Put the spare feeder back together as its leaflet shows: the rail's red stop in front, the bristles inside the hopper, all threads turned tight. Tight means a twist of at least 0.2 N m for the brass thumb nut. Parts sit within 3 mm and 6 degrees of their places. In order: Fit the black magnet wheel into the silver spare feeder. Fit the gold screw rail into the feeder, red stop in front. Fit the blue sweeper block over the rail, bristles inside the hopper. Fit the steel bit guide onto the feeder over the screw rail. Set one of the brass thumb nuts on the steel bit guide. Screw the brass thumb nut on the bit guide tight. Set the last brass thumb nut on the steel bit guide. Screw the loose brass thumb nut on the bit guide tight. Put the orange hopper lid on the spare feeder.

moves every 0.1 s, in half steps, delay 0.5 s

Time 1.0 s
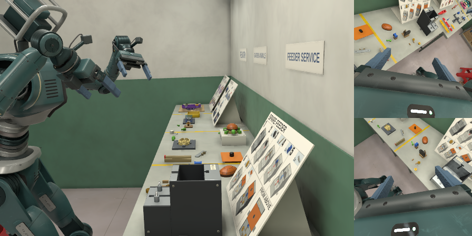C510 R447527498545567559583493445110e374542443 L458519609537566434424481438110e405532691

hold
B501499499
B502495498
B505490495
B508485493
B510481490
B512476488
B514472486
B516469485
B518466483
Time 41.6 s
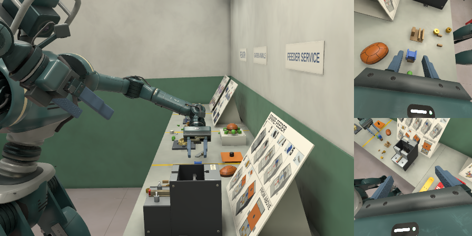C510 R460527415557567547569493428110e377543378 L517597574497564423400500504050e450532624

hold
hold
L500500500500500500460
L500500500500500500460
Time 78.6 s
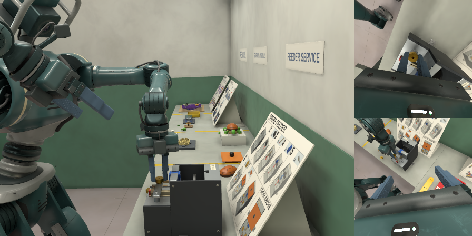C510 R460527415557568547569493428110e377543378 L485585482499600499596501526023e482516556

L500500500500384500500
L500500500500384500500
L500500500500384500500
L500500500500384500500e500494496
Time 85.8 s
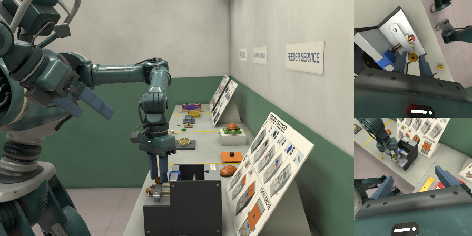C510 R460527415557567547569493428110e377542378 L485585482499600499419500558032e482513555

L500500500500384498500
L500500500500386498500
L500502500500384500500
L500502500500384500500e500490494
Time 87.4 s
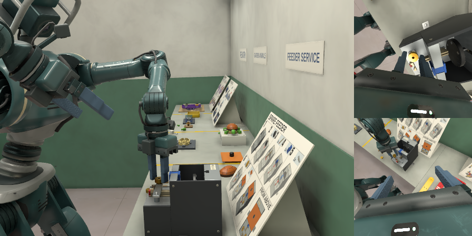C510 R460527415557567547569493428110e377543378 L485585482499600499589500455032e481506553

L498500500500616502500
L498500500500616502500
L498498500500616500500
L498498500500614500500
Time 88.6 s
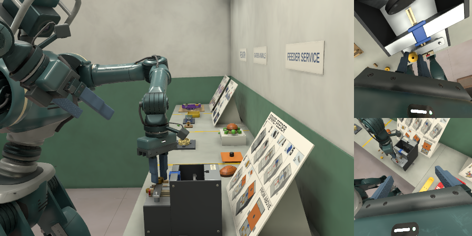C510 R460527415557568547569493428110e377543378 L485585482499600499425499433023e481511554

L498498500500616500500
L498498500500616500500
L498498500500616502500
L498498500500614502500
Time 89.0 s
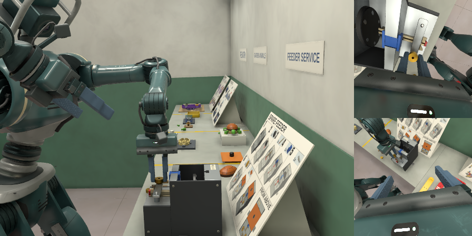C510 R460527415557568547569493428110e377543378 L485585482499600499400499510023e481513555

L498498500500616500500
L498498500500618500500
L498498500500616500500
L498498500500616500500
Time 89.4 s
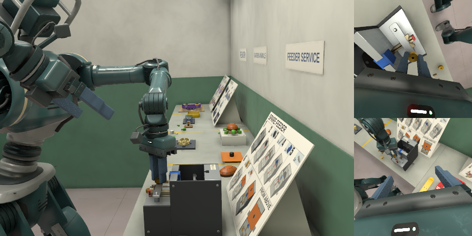C510 R460527415557568547569493428110e377543378 L485585482499600499448500585023e482514555

L498498500500614500500
L498498500500616500500
L498498498502610500500
L498498498502572500500
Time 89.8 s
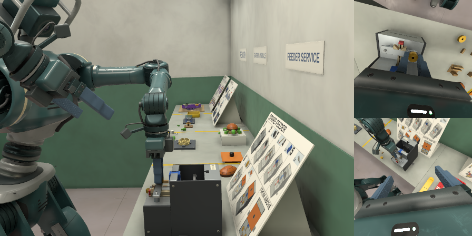C510 R460527415557568547569493428110e377543378 L485585482499600499517501599023e482515556

L498498498500528500500
hold
hold
L498498498500456500510
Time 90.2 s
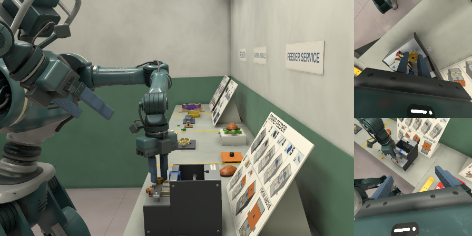C510 R460527415557568547569493428110e377543378 L485585482499600499589501546023e482516556

L498498498500414500509e500494498
L500498500500394500500
L502500502500394500500
L502502502500392500500
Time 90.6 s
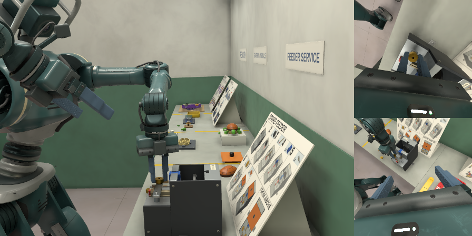C510 R460527415557568547569493428110e377543378 L485585482499600500597501526023e482516556

Re500500498 L500500500500394500500e500492500
L500500500500394500500
L500500500500394498500
L500500500500394498500
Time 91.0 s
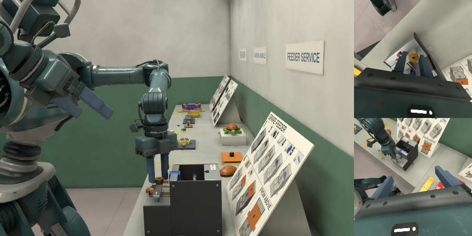C510 R460527415557567547569493428110e377542378 L485585482499600500574501567032e482515555

L500500500500392500500
L500500500500394500500
L500500500500394500500e500494496
L500500500500394500500
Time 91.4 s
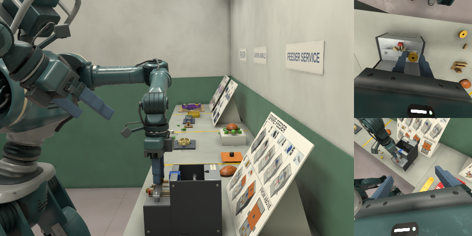C510 R460527415557567547569493428110e377542378 L485585482498600500498500600032e482514555

L500500500500392500500
L500502500500392500500
L500500500500394498500e500492496
L500500500500394498500
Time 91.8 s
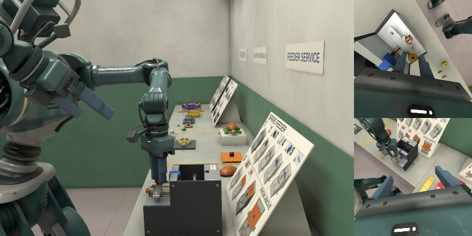C510 R460527415557567547569493428110e377542378 L485585482499600500429499571032e482514555

L500500500500394500500
L500502502500392500500e498492498
L502500500500392500500
L500498500500392500500
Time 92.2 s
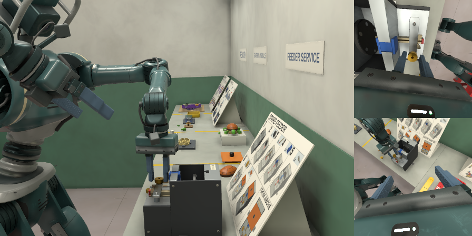C510 R460527415557567547569493428110e377542378 L485585482498600500400498502032e481513555

L500496500500406500468
L500502502500478500500
L500502500500556500500
L500500500500598500500
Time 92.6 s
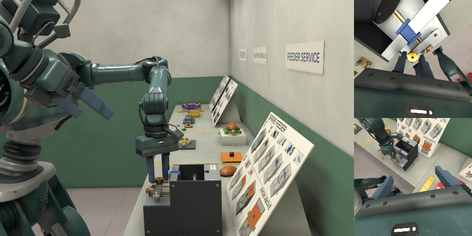C510 R460527415557568547569493428110e377543377 L485586482499600499426499433032e481511554

L500500500500604500500
L500500500500604500500
L500500500500604500500
L498500498500604500500
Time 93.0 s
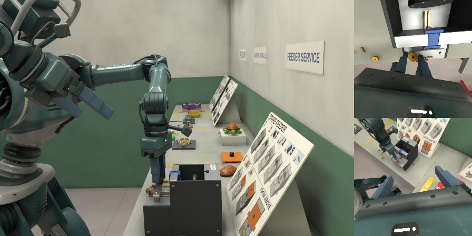C510 R460527415557567547569493428110e377543377 L485585482499600499456499410024e481511554

L498500498500604500500
L498500498500606500500
L498500498500606502500e500498500
L498500498500606502500
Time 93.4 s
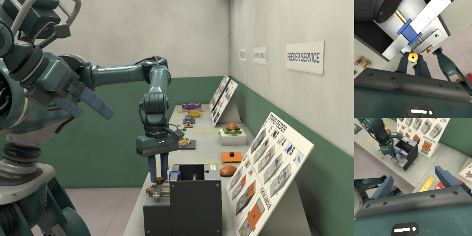C510 R460527415557568547569493428110e377543377 L485585482499600499407499463023e481513555

L498500498500606502500
L498500498500606502500
L498500498500600502500
L498500500500564500500
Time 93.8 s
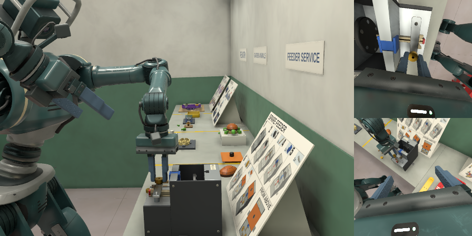C510 R460527415557568547569493428110e377543377 L485585482499600500406499535023e481513555

L498500500500526500500
hold
hold
L498500500500538502500
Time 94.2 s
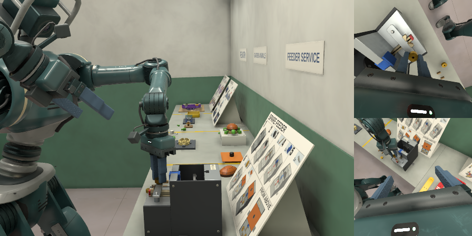C510 R460527415557567547569493428110e377543378 L485585482499600500456500590023e482514555

L498500500500576502500
L498500500500596502500
L498500500500598502500
L498500500500600500500
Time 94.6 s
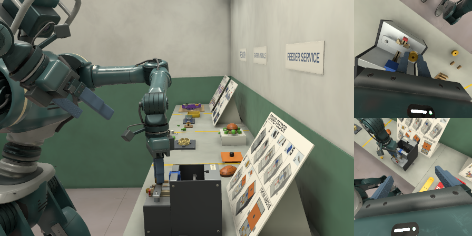C510 R460527415557568547569493428110e377542378 L485585482499600499474500597023e482514555

L498500500500594500500
L498500500500562500500
hold
L500500498500508500500
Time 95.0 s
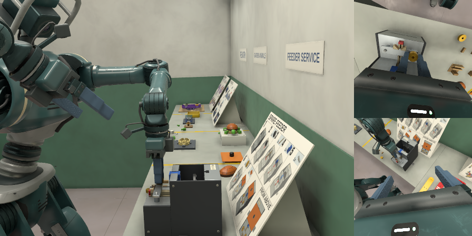C510 R460527415557568547569493428110e377542378 L485585482499600499516501599023e482515555

hold
hold
L500500498500502500510
hold
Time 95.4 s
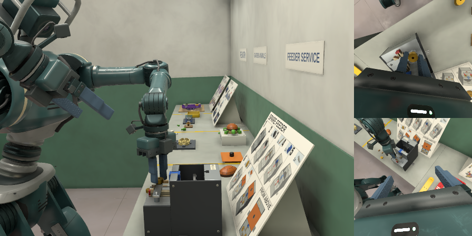C510 R460527415557568547569493428110e377542378 L485585482499600499569501572025e482515556

L500500500
hold
L500496502
L500476500
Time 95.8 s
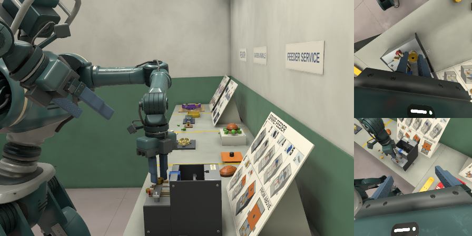C510 R460527415557568547569493428110e377542378 L485585482499600499570501571025e482515555

L500456502500496500511
L497452518500476500500
L492460538500452500500
L487480557500430500500
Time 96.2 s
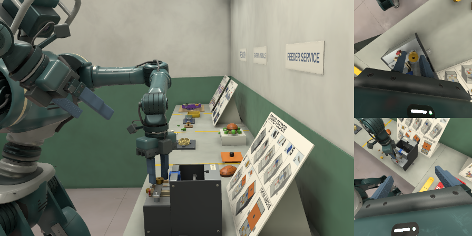C510 R460527415557568547569493428110e377542378 L485585482499600499571501571035e482515555

L483498565500420500500e497480562
L483516565500416500500e497492556
L487524555500420500500e497500550
L488530545500428500500
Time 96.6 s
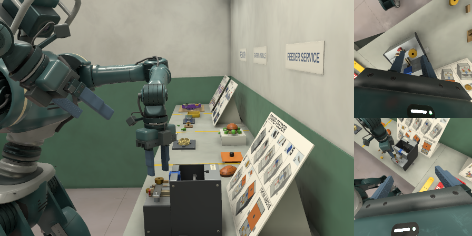C510 R460527415557567547569493428110e377542378 L484577485499600499562501578046e482510560

L490534539500436500500
L488538541500432500500
L488544545500424500500
L490540541500430500500
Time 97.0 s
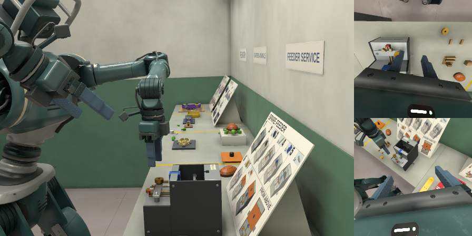C510 R460527415557567547569493428110e377542378 L481577497499600499511501599046e481508572

L490534537500438500500
L488532543500432502500e490514539
L487532555500420502500e486514545
L485530561500414500500e483514555
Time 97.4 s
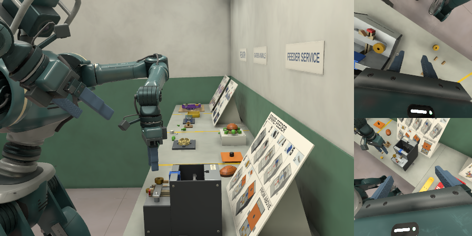C510 R460527415557567547569493428110e377542378 L479585506500600499462500593046e480512579

L483526561500416500500e479512555
L485524553500430500500
L490516539500448500500
L495506520500472500500
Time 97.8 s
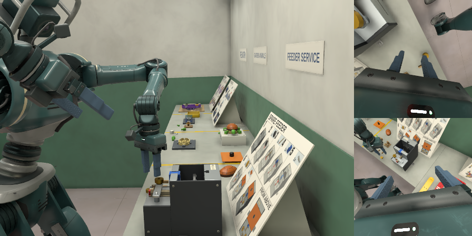C510 R460527415557567547569493428110e377543377 L476593515499600500423499563046e478515587

hold
hold
L500500498500500500500
hold
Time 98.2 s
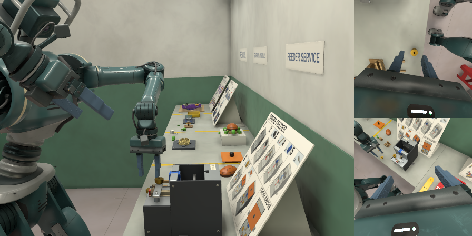C510 R460527415557567547569493428110e377543378 L473598526499600499401499514046e474518598

hold
hold
hold
hold
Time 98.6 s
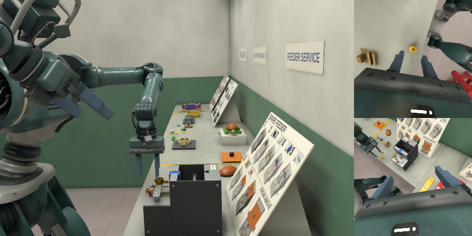C510 R460527415557567547569493428110e377543378 L473598528499600499400499506046e473518599

L500502500
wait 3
L498518498
L498538498
L498548500
L500548500
L500542500
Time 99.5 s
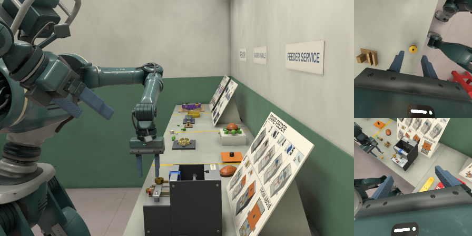C510 R460527415557567547569493428110e377543378 L473598528499600499400499506046e474518599

L500532500
L498518500
hold
hold
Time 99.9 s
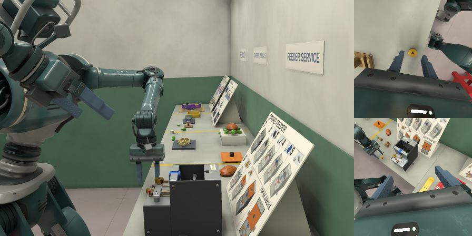C510 R460527415557568547569493428110e377543378 L473606528499600499400499506046e474522597

hold
L500500500500500500460
L500500500500500500460
L500500500500500500460
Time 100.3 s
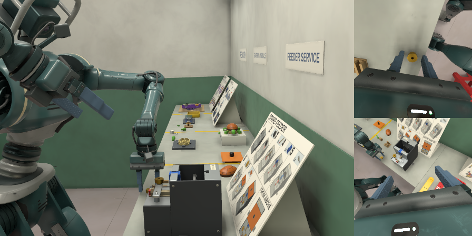C510 R460527415557567547569493428110e377543378 L473612528499600499400499506046e474526596

hold
hold
hold
hold
hold
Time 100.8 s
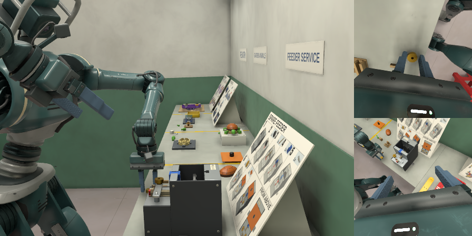C510 R460527415557567547569493428110e377543378 L473612528499600499400499506025e474526596

L500474500
L502448496500494500500
L507434476500470500500e508468492
L508436458500442500500e516470465
L511444445502426500500
L511452443502424500500
L509458447500430498500
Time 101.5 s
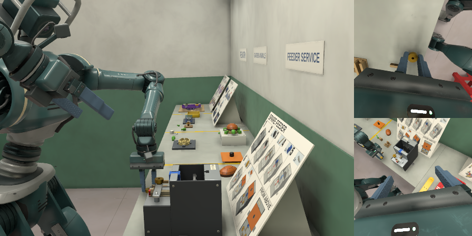C510 R460527415557568547569493428110e377543378 L473608528499600499400499505025e474524597

L508464456500438498500
L510462453500434498500
L511456443500424500500
L511456441500424500500
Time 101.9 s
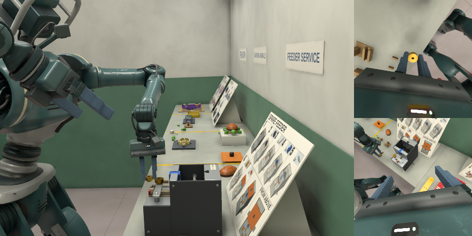C510 R460527415557568547569493428110e377543378 L474596519499600500406499465025e478519589

L509460447500430500500e509480451
L510464453500434498500e506478454
L509468451500436498500e504478458
L509476445500432500500
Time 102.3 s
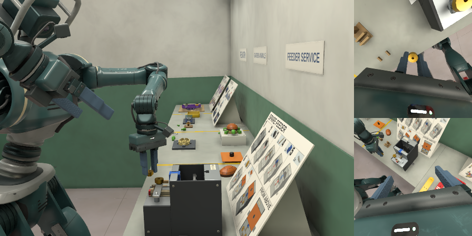C510 R460527415557568547569493428110e377543378 L476589510500600500428500430025e479518583

L513472437498424500500
L511482439500430500500
L509494445500438498500
L509500441500436498500
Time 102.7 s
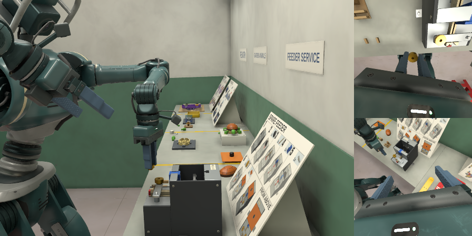C510 R460527415557568547569493428110e377543378 L478579498500600500478500403025e482513570

L513500433498428498500
L511500435498432500500
L509502443498438500500
L509508449498438500500
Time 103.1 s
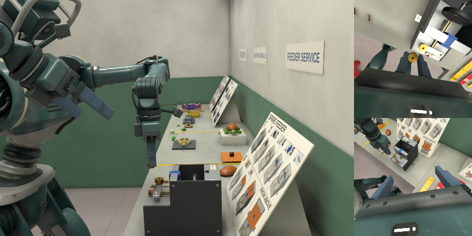C510 R460527415557568547569493428110e378543377 L480575486499600501526501404025e482512558

L510514453498434500500
L506522466500440500500
L501526482500454498500
L500518494498474498500
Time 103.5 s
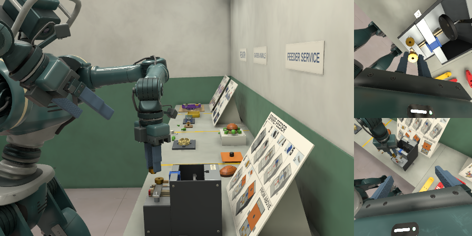C510 R460527415557568547569493428110e378543377 L482575474499600500564501423025e480512548

hold
hold
hold
L502504506502500502500
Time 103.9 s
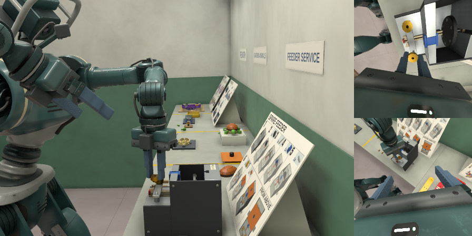C510 R460527415557568547569493428110e377543377 L484578465498600500592501462025e478515538

L503506510
L502512506
L498516498
L498516496
